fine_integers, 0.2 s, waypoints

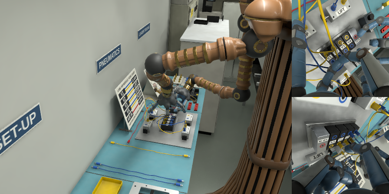R 496 -296 119, 41 66 -63, 37 50 78, 0, tips 0 29 136, 30 0 179, 0 -24 90, -30 0 179. L 514 -194 147, 0 -39 -92, 21 -90 38, 0, tips 0 8 164, 128 0 172, 0 -7 164, -116 0 177. Base. Camera 252 1447 1071, 22 -87 -44, -97 -26 2
49593,-29554,11949,7919,25322,12344,0,0,2897,13627,2996,-24,17902,-2,-2378,9048,-2951,17,17862,51374,-19426,14662,27249,2857,-637,0,0,759,16432,12803,41,17176,25,-676,16432,-11606,-11,17659,0,0,0

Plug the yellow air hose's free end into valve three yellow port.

49597,-29508,11894,7872,25246,12368,0,0,3695,11862,2971,38,17834,-2,-2247,10380,-3010,67,17864,51412,-19455,14666,27255,2787,-624,6059,0,5746,18491,12878,41,17127,24,-2906,17575,-11576,-10,17672,20,8,0
